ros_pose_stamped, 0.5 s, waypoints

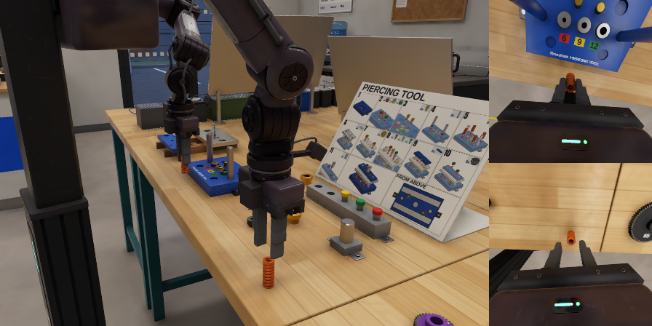R 124 -475 79, 0 0 -100, -4 -100 0, 34. L 218 0 79, 0 0 -100, -4 -100 0, 18. Base. Camera -219 -888 403, 55 77 -33, 81 -58 -1
right_pose: {position: {x: 0.1245, y: -0.4745, z: 0.0791}, orientation: {x: -1.000, y: 0.022, z: 0.001, w: 0.000}}
right_gripper: {position: 0.0342}
left_pose: {position: {x: 0.2176, y: 0.0000, z: 0.0790}, orientation: {x: 1.000, y: -0.019, z: 0.001, w: 0.001}}
left_gripper: {position: 0.0184}
base: {forward: 0.0000, left: 0.0000, turn_left: 0.000}

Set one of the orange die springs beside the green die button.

right_pose: {position: {x: 0.1248, y: -0.4754, z: 0.0786}, orientation: {x: -1.000, y: 0.022, z: 0.001, w: 0.001}}
left_pose: {position: {x: 0.2672, y: -0.0682, z: 0.0903}, orientation: {x: 1.000, y: -0.019, z: 0.001, w: 0.000}}
left_gripper: {position: 0.0073}
base: {forward: -0.0001, left: 0.0000, turn_left: 0.000}
